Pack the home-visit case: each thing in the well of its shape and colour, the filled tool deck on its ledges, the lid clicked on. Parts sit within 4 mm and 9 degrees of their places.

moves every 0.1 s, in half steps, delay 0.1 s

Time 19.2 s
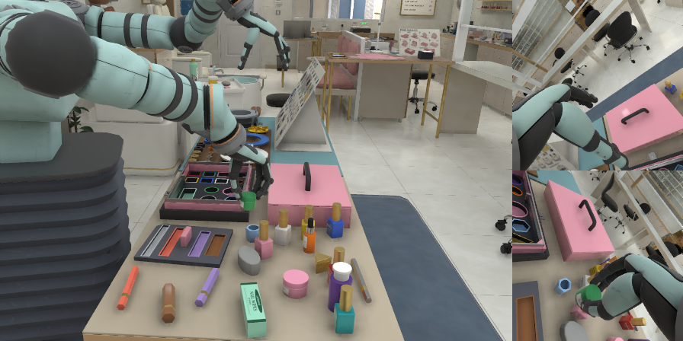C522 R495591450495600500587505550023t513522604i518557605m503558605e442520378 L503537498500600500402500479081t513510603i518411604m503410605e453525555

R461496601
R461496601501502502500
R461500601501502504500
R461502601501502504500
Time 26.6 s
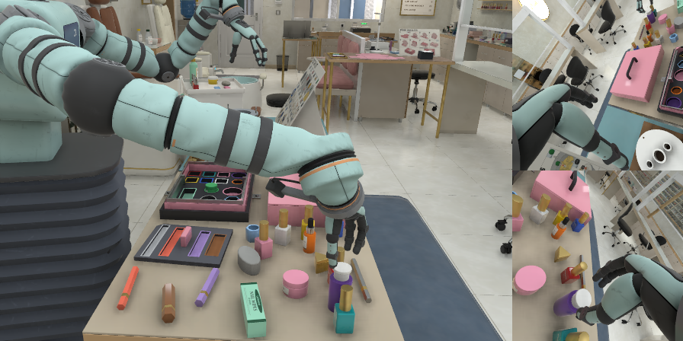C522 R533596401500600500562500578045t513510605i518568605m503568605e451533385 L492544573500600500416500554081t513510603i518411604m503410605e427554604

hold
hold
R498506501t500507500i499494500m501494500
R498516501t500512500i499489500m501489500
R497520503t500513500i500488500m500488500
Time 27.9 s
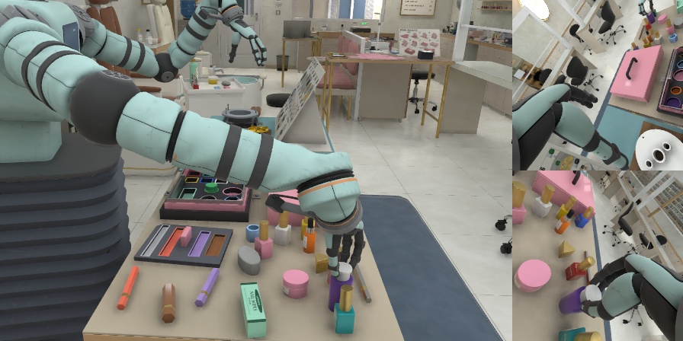C522 R534602401501600500562500578024t513521604i518557605m503557605e452537387 L492544573500600500416500554081t513510603i518411604m503410605e427554604

Rt501514497
hold
hold
Rt502514496
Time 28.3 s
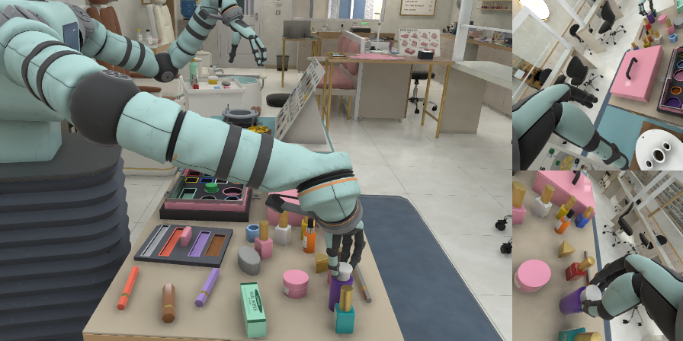C522 R534602401501600500562500578023t513521604i518556605m503557605e452537387 L492544573500600500416500554081t513510603i518411604m503410605e427554604

Rm501494498
hold
Rt501514497
Rm500495499
Rt500514497i499494499
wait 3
R498486501t502513497
R498466501
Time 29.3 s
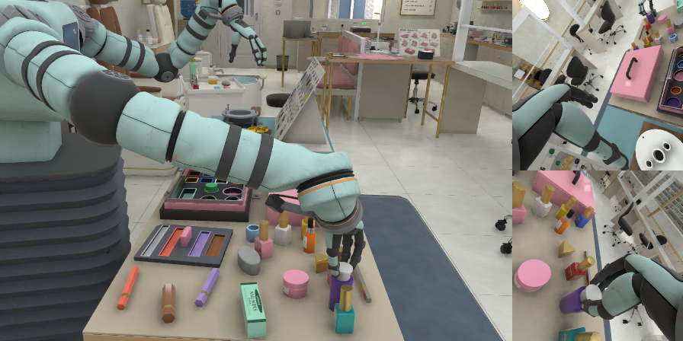C522 R533602401500600500562500578023t513522604i518557606m503558606e452537387 L492544573500600500416500554081t513510603i518411604m503410605e427554604

R496444501 L498496501
R493426506t500512497
R487418527t499512497
R481418549501500502500t498513497
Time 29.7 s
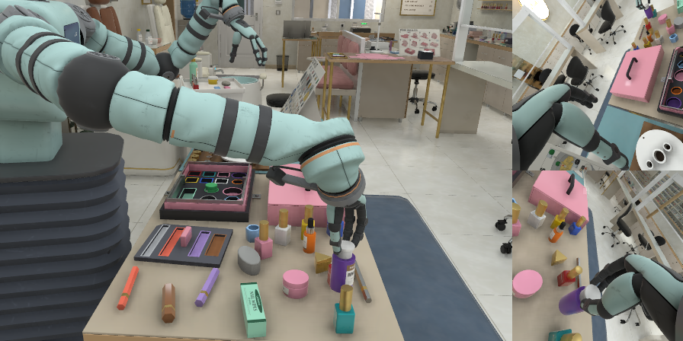C522 R533590402501600500562500578023t514522604i517558606m503558606e450530384 L492544573500600500416500554081t513510603i518411604m503410605e427554604

R476438572
R470460590501502502500
R468478597501502504500e502474501
R467490600
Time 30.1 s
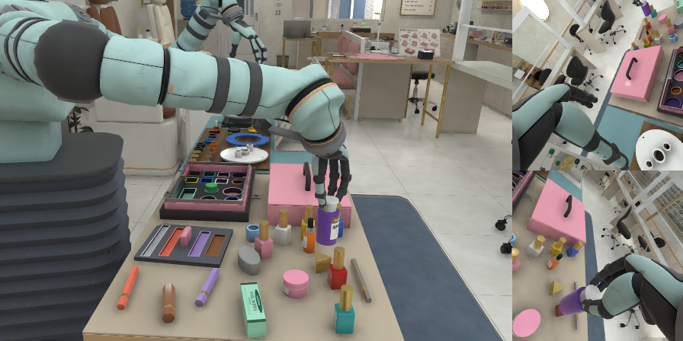C522 R528578419499600499563501578023t512522605i517557606m503558606e446522380 L492544573500600500416500554081t513510603i518411604m503410605e427554604

R466496602501502504500
R466496602
R465496600
R465496600501502502500
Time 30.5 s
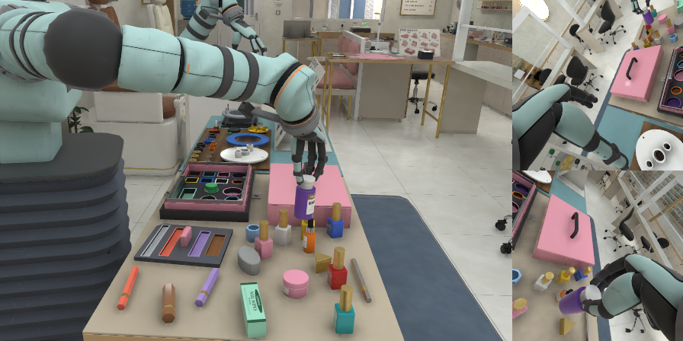C522 R521578441497600499564502577023t512522605i517557606m503558606e448518382 L492544573500600500416500554081t513510603i518411604m503410605e427554604

R465496600501502504500
R465496600501502504500
R467496600
R467496600501502502500e540504544
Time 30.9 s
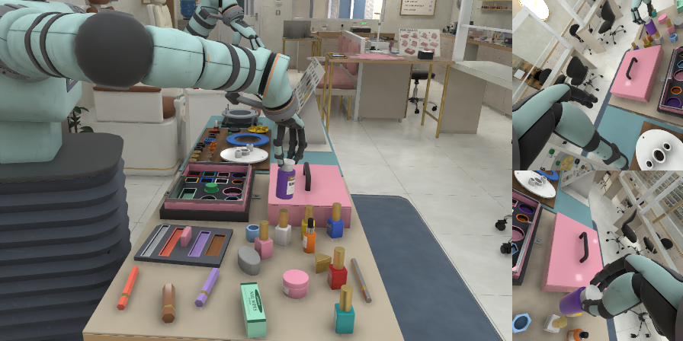C522 R514578463495600500565504576023t512522605i517557606m503558606e455519388 L492544573500600500416500554081t513510603i518411604m503410605e427554604

R467496600501502502500e542504550
R465496600501502502500e545508560
R465498600501502504500e544512564
R467496600e541510569
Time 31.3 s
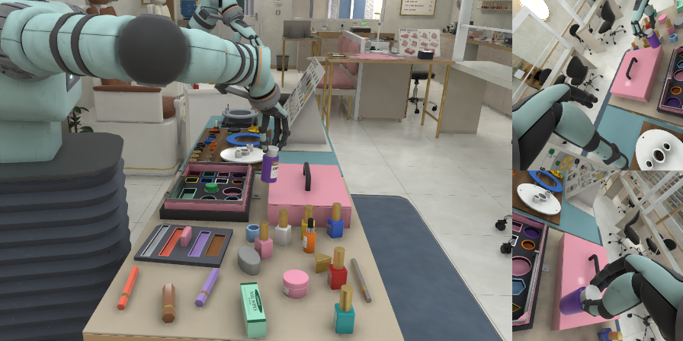C522 R507578485493600500566505575023t512522605i517557606m503558606e464520399 L492544573500600500416500554081t513510603i518411604m503410605e427554604

R466496598502502501500
R466496598502502501500
R465496598501502502500
R465496598501502502500
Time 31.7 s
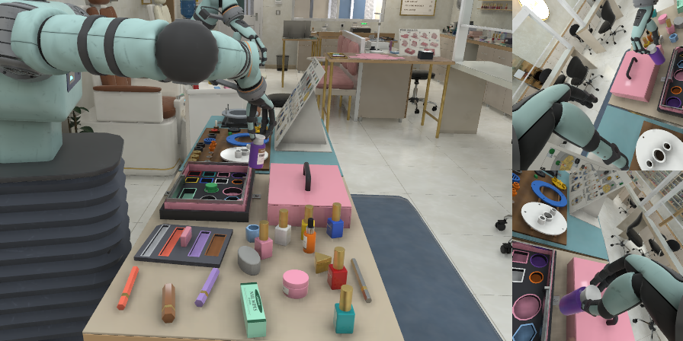C522 R500578507491600500567506574023t512522605i517557606m503558606e473522415 L492544573500600500416500554081t513510603i518411604m503410605e427554604

R468496595501502502500
R469496591
R473496579502502501500
R477498563
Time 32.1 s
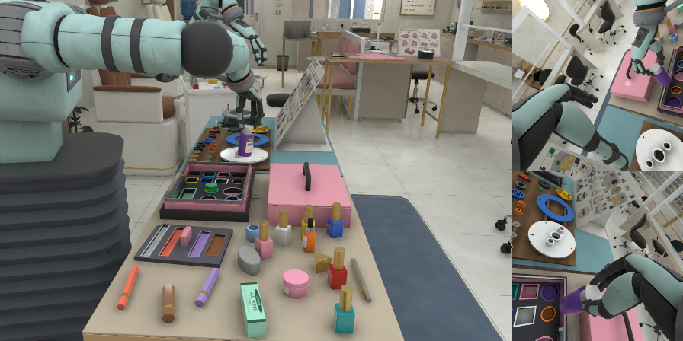C522 R493578528489599500568507573023t512522605i517557606m503558606e477523435 L492544574500600500416500554081t513510603i518411604m503410605e427554604

R483504541
R490508522
R494506508
hold
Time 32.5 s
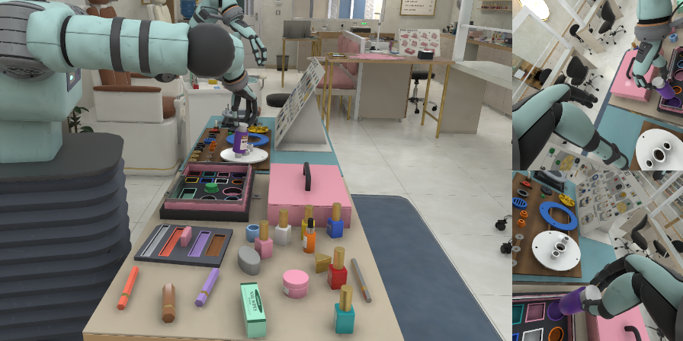C522 R490580537489599501568507573023t512522605i517557606m503558606e477524445 L492544574500600500416500554081t513510603i518411604m503410605e427554604

hold
hold
hold
hold
R498496494
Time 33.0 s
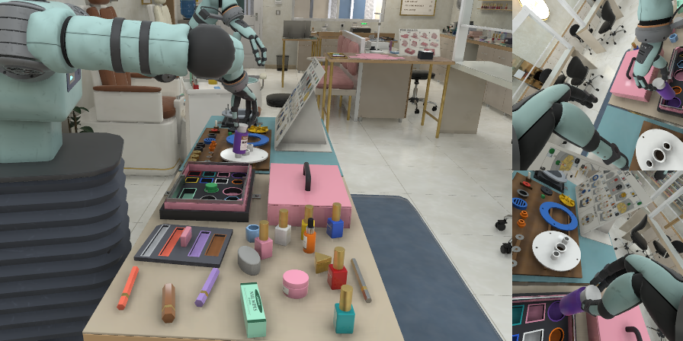C522 R490580537489599501568507573023t512522605i517557606m503558606e477525445 L492544574500600500416500554081t513510603i518411604m503410605e427554604

hold
R499498496
hold
hold
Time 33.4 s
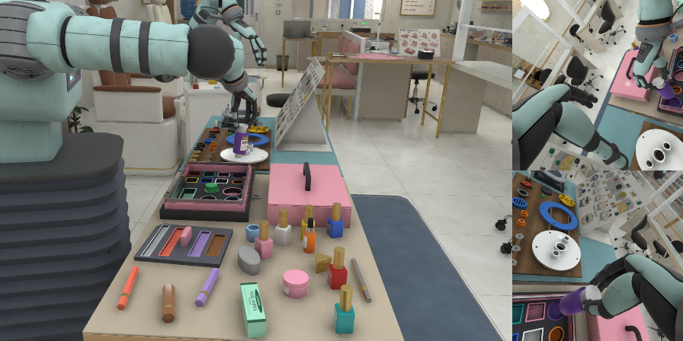C522 R490580536489599501568507573023t512522605i517557606m503558606e477525444 L492544574500600500416500554081t513510603i518411604m503410605e427554604

R498510499
R498524499501500502500
R499534498
R499542498
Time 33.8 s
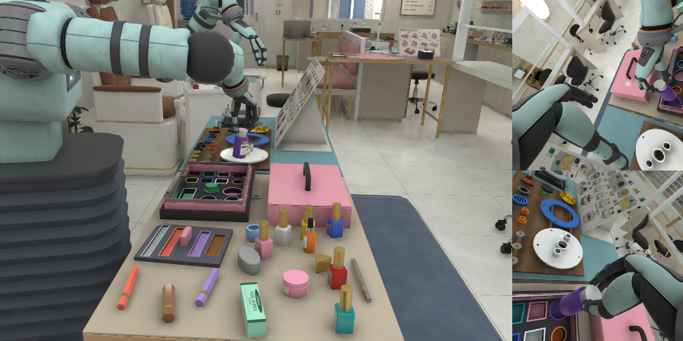C522 R490584536488599501568507573023t512522605i517557606m503558606e477527444 L492544574500600500416500554081t513510603i518411604m503410605e427554604

R497544497500500500500
R497540497
R498530499
R498522499500500500500
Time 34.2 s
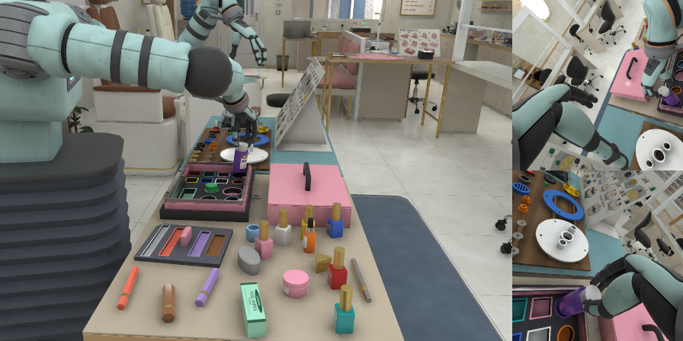C522 R490594536488599501568508573023t512522605i517557606m503558606e476534445 L492544574500600500416500554081t513510603i518411604m503410605e427554604

R498514499
R499506498
R501500498
R501498498
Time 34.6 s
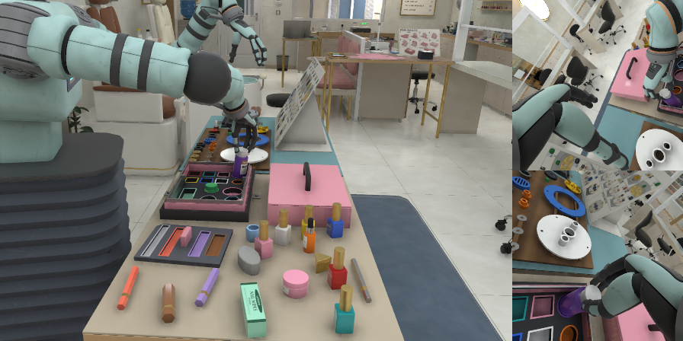C522 R490597536488599501568508573023t512522605i517557606m503558606e476536446 L492544574500600500416500554081t513510603i518411604m503410605e427554604

R495500497501500496500
R489502499499500490500
R487504500498500488500
R487504500500500487500
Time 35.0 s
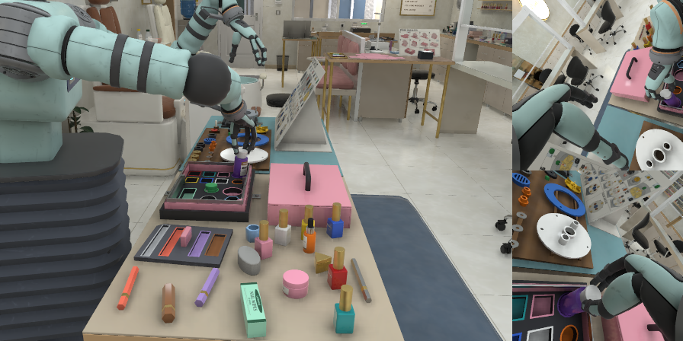C522 R490598536492600500568505573023t512522605i517557606m503558606e476537446 L492544574500600500416500554081t513510603i518411604m503410605e427554604

R491500498500500492500
hold
hold
R498504499t502510498i500495499m500496499
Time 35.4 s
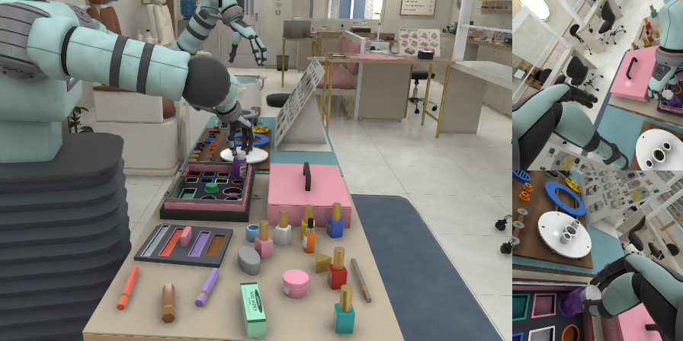C522 R489599536497600500568502573023t512522605i517557606m503558606e475538446 L492544574500600500416500554081t513510603i518411604m503410605e427554604

R498508499t501503500i500498500m500498500
R498504499t500499500i500501500m500501500
R499500496t499499500i500501500m500501500
Rt499499500i500502500m500502500
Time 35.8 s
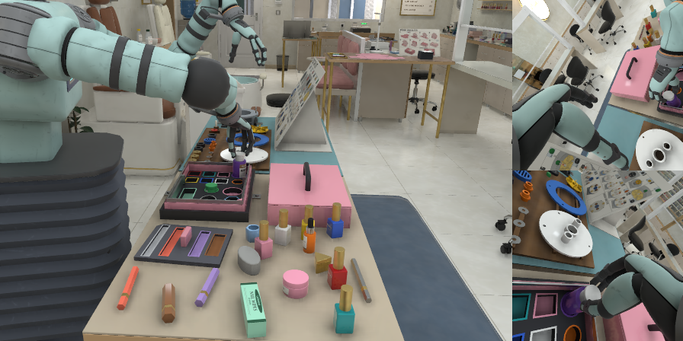C522 R488600537497600500568502573026t513520605i518558606m503559606e475539446 L492544574500600500416500554081t513510603i518411604m503410605e427554604

R499494498t499498500i500503500m500503500
R499482498t500495499i500505499m500505499e502484501
R498468494t500494499
R502458479502502499500t501496500
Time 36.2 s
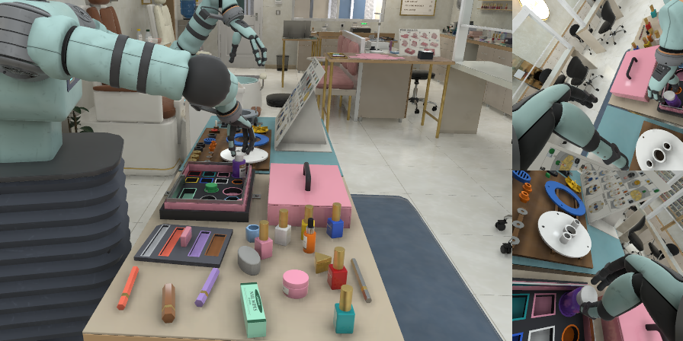C522 R489598536497600500568502573033t512517605i518562605m503563606e475537446 L492544574500600500416500554081t513510603i518411604m503410605e427554604

R508454458500504500500i500501500m501501500
R519460432500506500500m501500500
R526472411500508500500
R528484398500510500500
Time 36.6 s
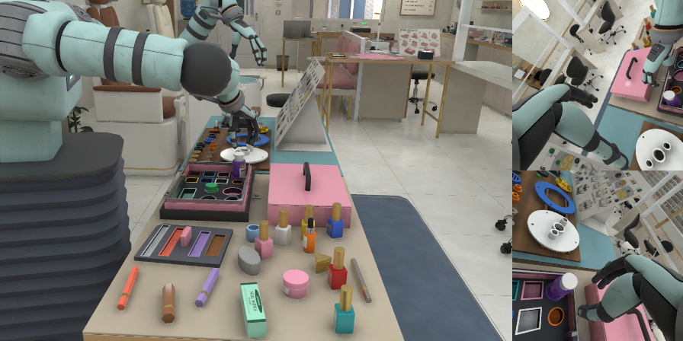C522 R492590525497600501571501570038t513514605i518564605m503564605e477531437 L492544574500600500416500554081t513510603i518411604m503410605e427554604

R529492395499510498500t500501500
R529498395498508501500
R529498395498508501500e474478418
R529498395500510500500
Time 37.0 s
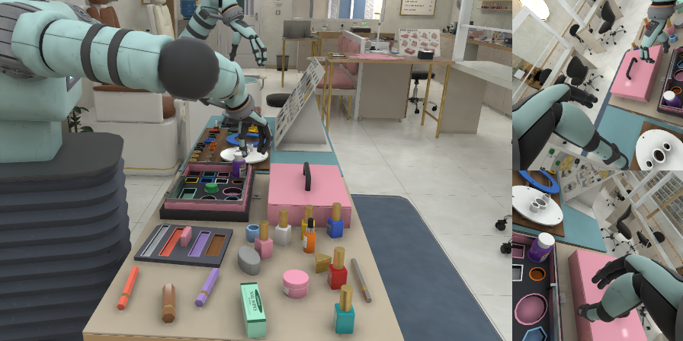C522 R499589502498600501576501565037t513515605i518564605m504564605e473528417 L492544573500600500416500554081t513510603i518411604m503410605e427554604

R528498398498510501500
R528498398498510501500
R529498395499510498500
R529498395499510498500
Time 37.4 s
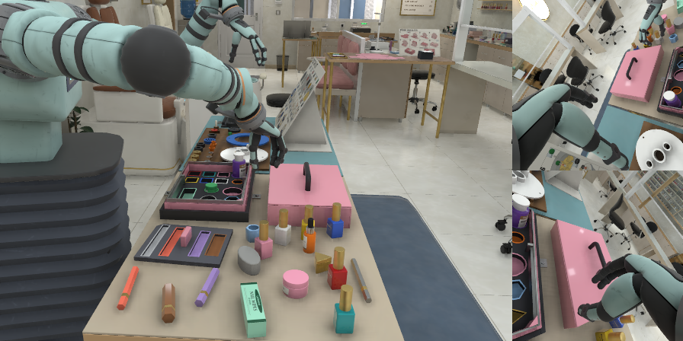C522 R506589480498600501580501559037t513515605i518564605m504564605e465524400 L492544573500600500416500554081t513510603i518411604m503410605e427554604

R528496398498510501500
R528496398498510501500
R529498400500510500500
R529498400500510500500
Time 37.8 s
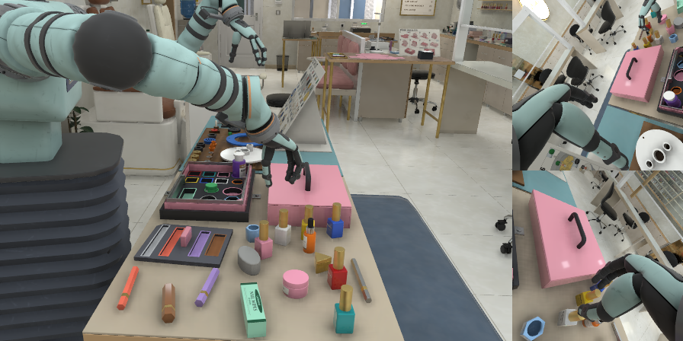C522 R512589456499600501585501553037t513515605i518564605m504564605e455519388 L492544573500600500416500554081t513510603i518411604m503410605e427554604

R528498398498510499500e470480476
R528498398498510499500e473480481
R529496400500510500500
R529496400500508500500
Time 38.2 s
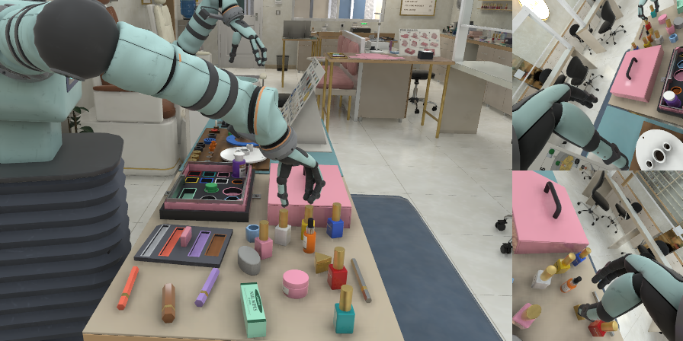C522 R519589434499600501588501547037t513515605i518564605m504564605e447515381 L492544573500600500416500554081t513510603i518411604m503410605e427554604

R528498398498508499500
R528496398498510499500
R529498400499510498500
R529502402499510498500
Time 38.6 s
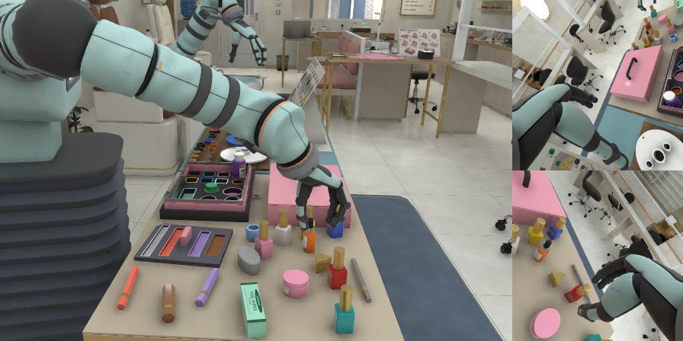C522 R526589411499600501592500540037t513515605i518564605m504564605e443514378 L492544573500600500416500554081t513510603i518411604m503410605e427554604

R526508407498508499500
R520518421498506501500
R515524439498506501500
R508526464498504499500
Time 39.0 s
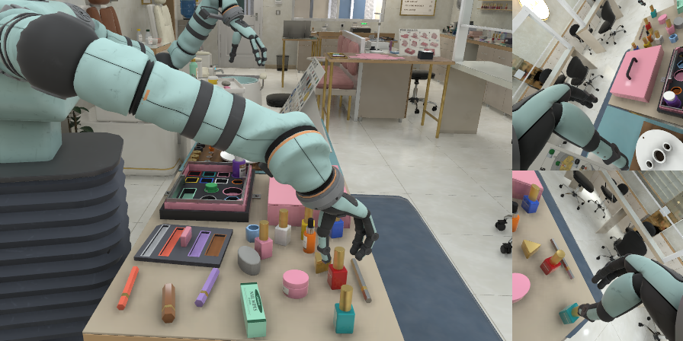C522 R532592392499600501594501535037t513515605i518564605m504564605e443520378 L492544573500600500416500554081t513510603i518411604m503410605e427554604

R502524485
R499512496499502498500
hold
hold
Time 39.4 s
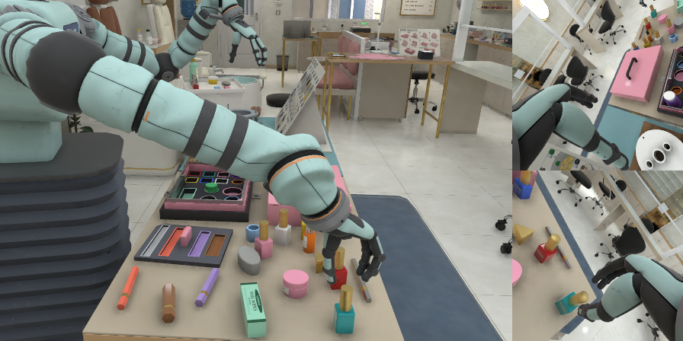C522 R533597388500600500594500533037t513515605i518564605m504564605e444524379 L492544573500600500416500554081t513510603i518411604m503410605e427554604

hold
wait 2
R497496505
hold
hold
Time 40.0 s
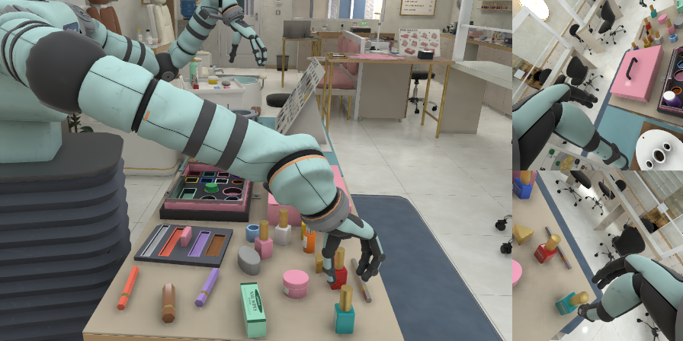C522 R533597388500600500594500533037t513515605i518564605m504564605e444524379 L492544573500600500416500554081t513510603i518411604m503410605e427554604

hold
R499506502t500506500i500495500m500495500
R499520502500498500500
R499526502t500506500i500495500m500495500
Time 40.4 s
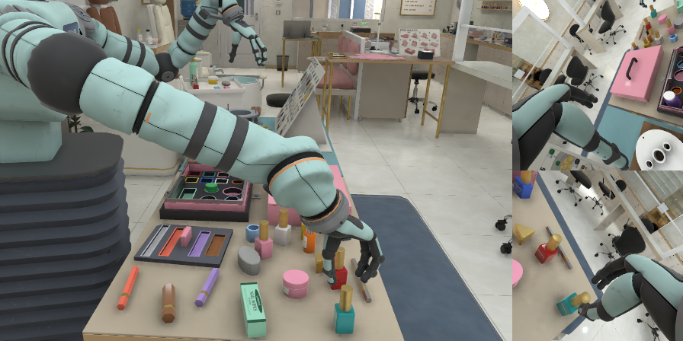C522 R533599388500600500594500533032t513517605i518562605m504562605e445525379 L492544573500600500416500554081t513510603i518411604m503410605e427554604

R498528501t500506500i500495500m500495500
R498524501t500505500i500495500m500495500
R496516501t500505500i500495500m500495500
Rt500505500i500495500m500495500
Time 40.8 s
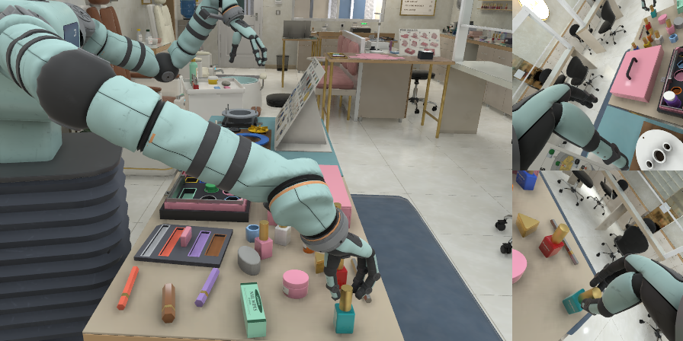C522 R533605388500600500594500534019t513524605i518556605m504556605e446529380 L492544573500600500416500554081t513510603i518411604m503410605e427554604

R496498501t500506500i500495500m500495500
Rt500506500i500495500m500495500
Rt500502499i500498500m500499499
Rt500507498i500498499m500498499
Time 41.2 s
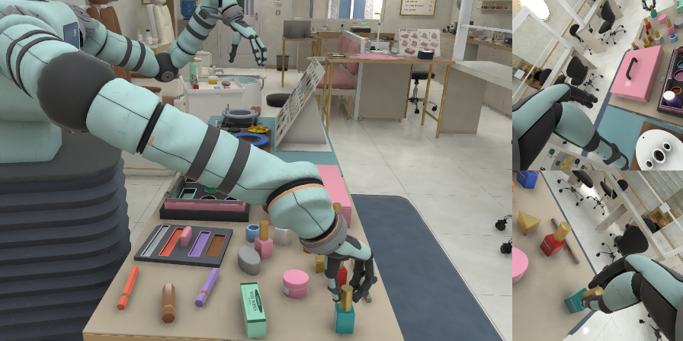C522 R533606388500600500594500534012t513527606i518551606m504552606e446530381 L492544573500600500416500554081t513510603i518411604m503410605e427554604

Rt500511496i500495498m500497498
Rt501513495i499493497m500496498
Rt501512496m500495498
R499496502
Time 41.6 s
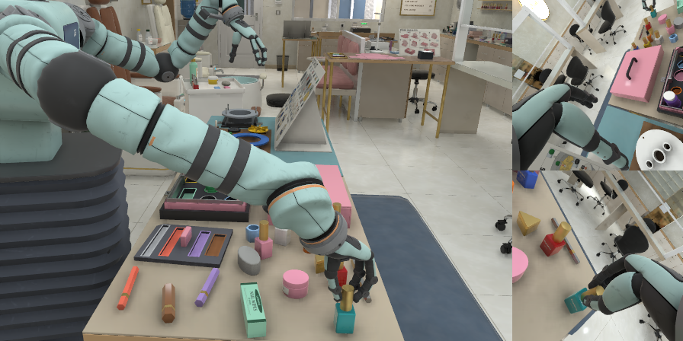C522 R533606388500600500594500534010t513529604i518551605m503552605e446530381 L492544573500600500416500554081t513510603i518411604m503410605e427554604

Rt500509497i500495498
Rt500508498i500496499m500496499
hold
hold
Ri500496499
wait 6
R496480501e500484500
